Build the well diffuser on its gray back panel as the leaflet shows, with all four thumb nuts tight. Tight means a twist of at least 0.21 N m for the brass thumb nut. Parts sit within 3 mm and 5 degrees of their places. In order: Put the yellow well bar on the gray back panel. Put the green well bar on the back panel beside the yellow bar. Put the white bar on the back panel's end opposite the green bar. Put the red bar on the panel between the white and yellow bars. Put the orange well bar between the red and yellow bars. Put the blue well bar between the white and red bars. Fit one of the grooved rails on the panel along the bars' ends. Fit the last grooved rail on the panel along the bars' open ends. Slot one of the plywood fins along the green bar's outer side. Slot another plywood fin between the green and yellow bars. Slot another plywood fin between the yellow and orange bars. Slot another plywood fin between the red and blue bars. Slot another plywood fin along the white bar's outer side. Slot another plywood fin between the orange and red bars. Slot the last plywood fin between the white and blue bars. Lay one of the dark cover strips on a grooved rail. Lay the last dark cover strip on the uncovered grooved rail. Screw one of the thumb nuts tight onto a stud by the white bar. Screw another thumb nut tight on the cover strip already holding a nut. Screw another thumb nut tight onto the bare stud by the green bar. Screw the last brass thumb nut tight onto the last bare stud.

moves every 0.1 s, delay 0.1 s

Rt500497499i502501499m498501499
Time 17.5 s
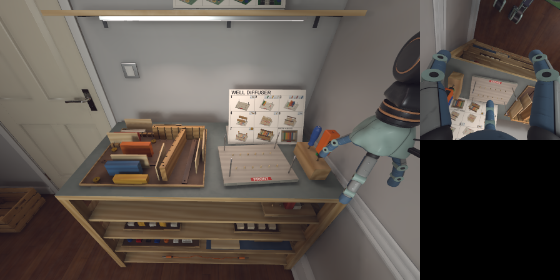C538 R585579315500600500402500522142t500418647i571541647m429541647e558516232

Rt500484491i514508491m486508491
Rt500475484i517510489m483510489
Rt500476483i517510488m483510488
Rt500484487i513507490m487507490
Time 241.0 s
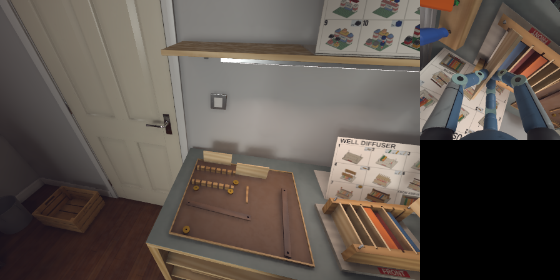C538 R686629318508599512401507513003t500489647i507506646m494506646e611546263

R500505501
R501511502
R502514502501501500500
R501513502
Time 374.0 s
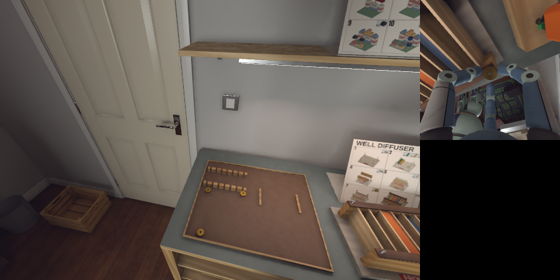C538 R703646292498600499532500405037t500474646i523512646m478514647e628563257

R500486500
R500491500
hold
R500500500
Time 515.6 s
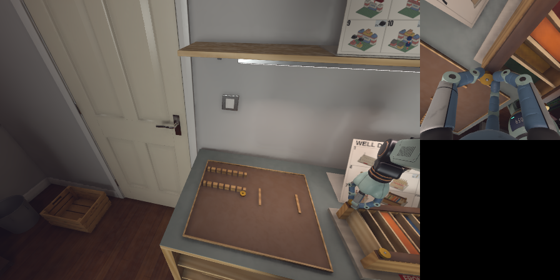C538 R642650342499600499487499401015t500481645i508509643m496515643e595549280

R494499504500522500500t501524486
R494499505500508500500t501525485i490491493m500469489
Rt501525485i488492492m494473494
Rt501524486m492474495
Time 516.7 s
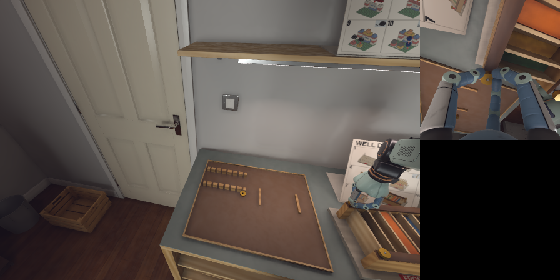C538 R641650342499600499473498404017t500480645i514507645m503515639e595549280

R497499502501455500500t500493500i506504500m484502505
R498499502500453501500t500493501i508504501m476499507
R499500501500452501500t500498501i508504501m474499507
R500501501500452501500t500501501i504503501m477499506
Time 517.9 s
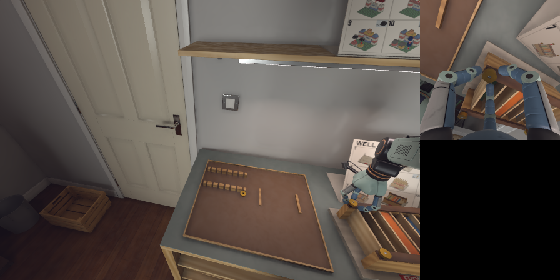C538 R641649343499600498599500487036t500474647i523513647m478513647e595549280

R500501500t500506500i495497500m505497500
R500502500t500512500i490494500m510494500
Rt500512500i490494500m510494500
R500500500500504500500t500503499i498499499m502499499
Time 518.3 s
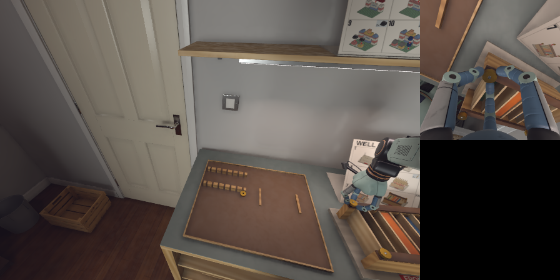C538 R641650343499600498599500487023t500480648i517510647m483510648e595549280

R500500500500522500500t500509494i490494493m511493492
R501501500500542500500t500517489i479488485m521487484
R501500500500551499500t500521487i474486481m525484481
R500499500500548499500t500514493i480494489m516486489
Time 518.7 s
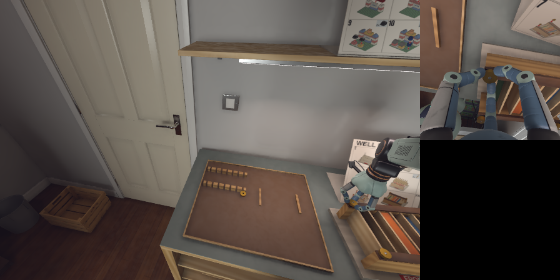C538 R640650342499600498579500439020t500482645i518503645m487513645e595549280

R500499500500531499500t500515492i477499489m514482488
Rt500516491i473501487m514476487
R501498500500502500500t500519490i470501485m515472485
Ri470502485m514471484
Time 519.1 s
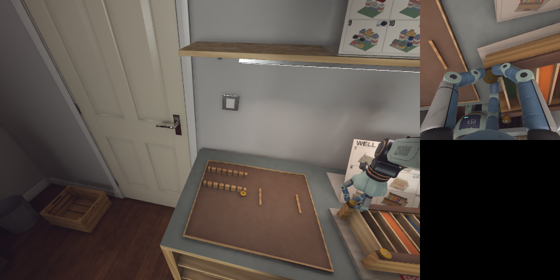C538 R641650343498600498560500420020t500483645i517502644m489516645e595549280

Rm515470483
Ri472503486m515469483
R498499498500502500500
R497499499500514500500t501520488i478497488m516470482
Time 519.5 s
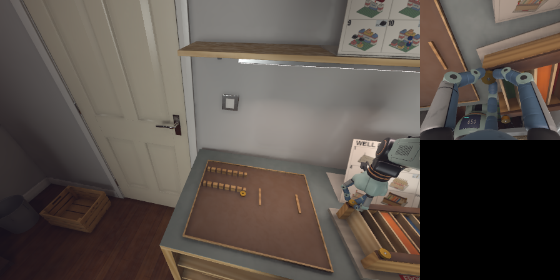C538 R641650343499600499557500418019t500482646i512508643m487515645e595549280

R497499499500526500500
R497499499500532500500i480497489m515468482
R496499499499532500500
R495499500499520500500t501521488i479501490m512465481
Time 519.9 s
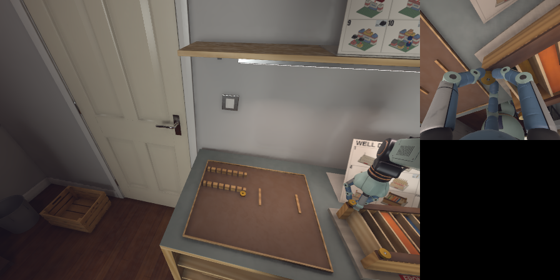C538 R641650342499600499520499402018t500482645i513504643m491517644e595549280

Rt501521489i479504490
R496499500500502500500
Rt501521488i477505490
hold
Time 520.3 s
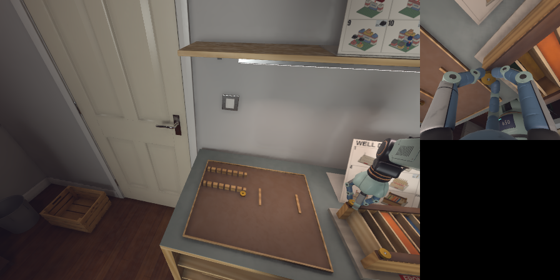C538 R641650342499600499515499401018t500482645i514504643m492517644e595549280

hold
R496499500500514500500t501521489i476506490m509464483
R496499500500524500500t501521489
R496499500500517501500t501521488i476507489
R494498502t501521488i485498492
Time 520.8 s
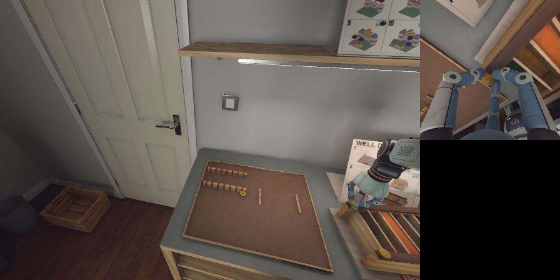C538 R641650342499600499495499400016t500482645i507511643m494516643e595549280

R494498503499502500500t501522488
Rt501522487i487496492m506466484
Rt501522487
Rt501522487i487495492
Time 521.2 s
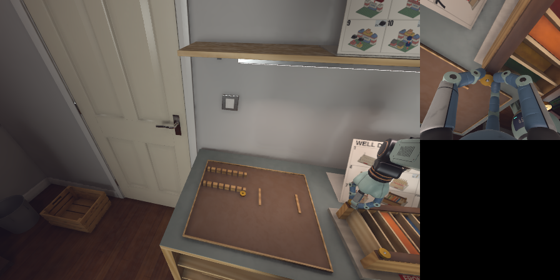C538 R642650342499600499492499400016t500483645i507511643m494516643e595549280

R493498502500502501500t501521488i487495493
R493498502500512500500t501521489i488495493
R494498503500521500500t501520489i488495493m505466485
R494498503500516500500t501522487
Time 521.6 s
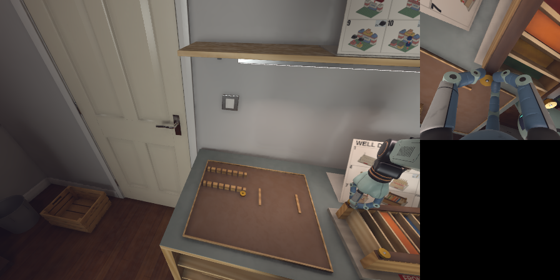C538 R641650342499600499476499403014t500483645i508509643m497516642e595549280

Rt501523486m502467487
Rt501523486i486496492m496471492
R495499504t502523486m496471493
Rt502522487i486495492
Rt502523486
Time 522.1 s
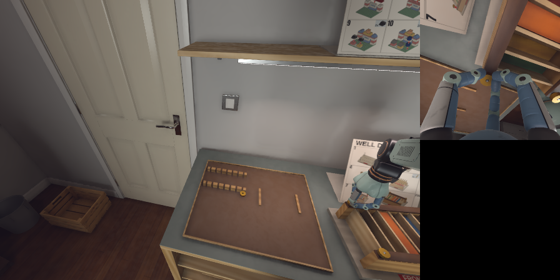C538 R641650342499600499471498404012t500483644i508508643m500513640e595549280

Rt501518490i490496494m497478495
R495498504t500506497i496499498m499493499
R495497504501497501500t500499500i501501500m499501500
R495497503501481501500t500497500i503502500m497502500
R495497502500464500500t500495500i503502500m494502501
R497499502500456500500
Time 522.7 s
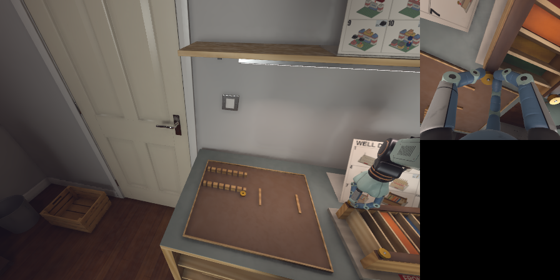C538 R641649342499600499498499400020t500479645i512511644m499516639e595548280

R499500501500454501500
R499500501500454501500t500501500i500499499m497498501
R500500500500455501500
R500500500500455501500
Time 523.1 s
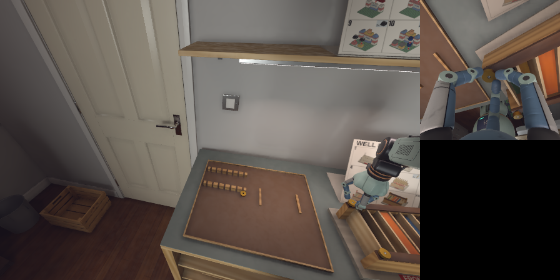C538 R640649343499600498556499417022t500478645i513512644m495517641e595549280

R500501500500455500500m501499499
R500501501500455500500
R500500500500458501500t500501500
R500500500500474501500t500502499
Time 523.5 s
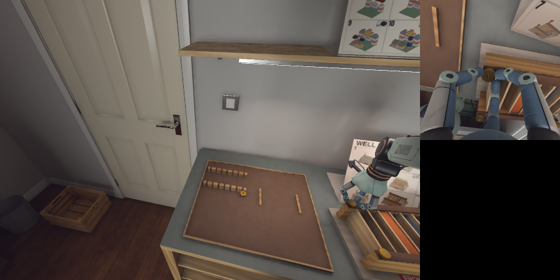C538 R641649343499600498598500479021t500478645i513512643m495515640e595549280

Rt500502499
Rm501500500
R500500499500500500500t500503499
Rm501500500
Rt500497501i508500503m490493506
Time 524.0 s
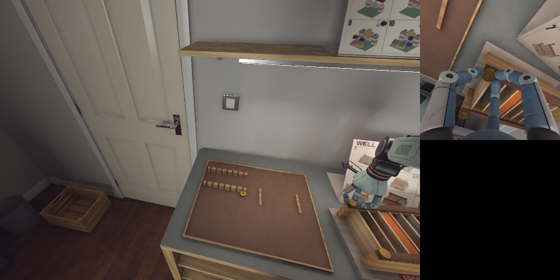C538 R641649343499600498599501487022t500478645i513512643m495516640e595549280

R501502499t500500501i503498502m489493505
R501504499t500506498i495494498m499490500
Rt500504499i495496498m502496498
R500501501500504500500t500506498i494496498m508497496
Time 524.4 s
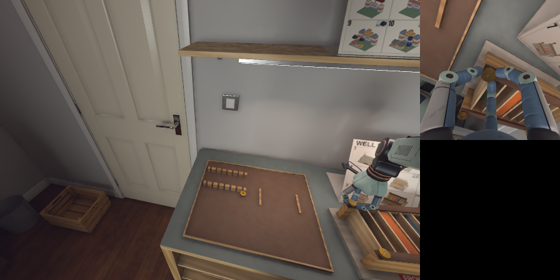C538 R641650342499600498599501486023t500477646i516510644m488512644e595549280

R500501500500522500500t500506498i494496497m509497495
R500501500500542499500t500507498i493495497m510496495
R500501501500551499500t500508498i492496497m510494495
R500500501500549499500t500508497i491496497m510493495
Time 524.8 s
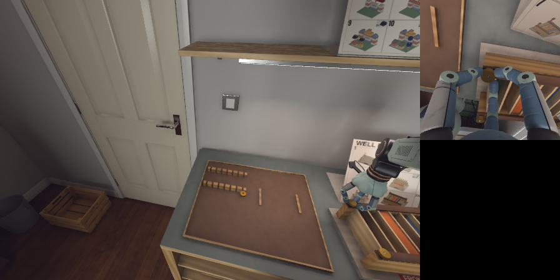C538 R641650342499600498573500431021t500478646i515507644m493516643e595549280

R500500500500530500500t500509496i491497496m509491494
Rt500510496i490498496m508489494
Rt500511495i489499495m508488493
Rt500511495i488499495m509487493
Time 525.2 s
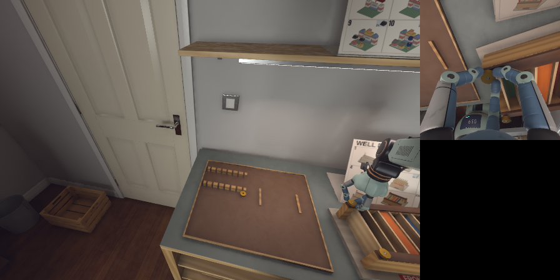C538 R641650342498600498559500420020t500479645i514506644m495516642e595549280

Rt500512495i487499495m510486492
Rt500513494i486499494m511486491
R499499500500502500500t500514494i486499494m512485490
R499499500500514499500i485498493m513484489
R499499500500526499500t500515493i484498492m514483488
R499499499500532500500i482498492m514482488
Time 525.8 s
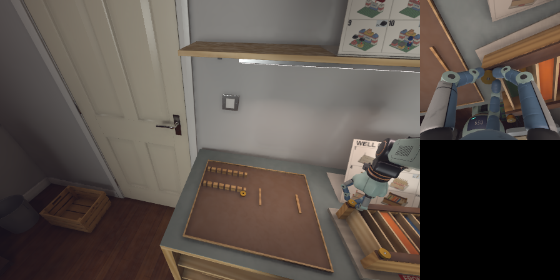C538 R641650342499600499536499407018t500481645i514504644m498517641e595549280

R500499499500530500500t500514493i481499491m513480488
R499499499500519500500t500515493i479500490m511479488
Rt500518491i476499488m508480491
Rt500519491i476499488m504481493
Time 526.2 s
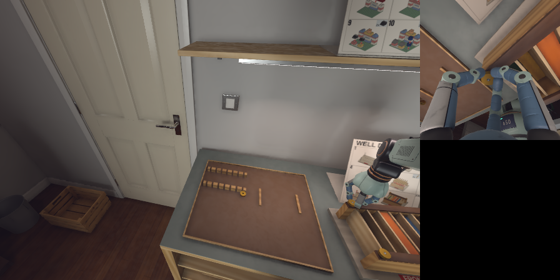C538 R641650342499600499514500401012t500483644i512502643m507512636e595549280

Rt500519491i476500488m504481494
R496499498499500500500m506481492
R496500498t500518491i480493487m505483494
Ri480494487m506483492
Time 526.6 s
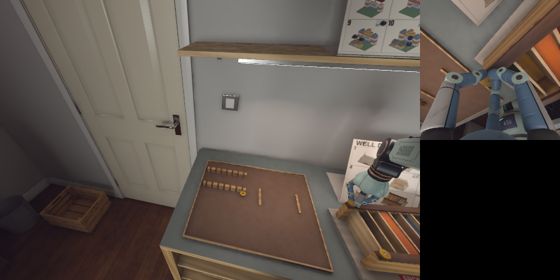C538 R641650343499600499513499401006t500487644i508499641m506510637e595549280

Rt500517491
R495500498t500513493i486496491m507491494
R495499498t500505498i495500498m501496499
R495498498500496501500t500499500i501501500m499501500
R493498497500480501500t500497500i503503501m496502501
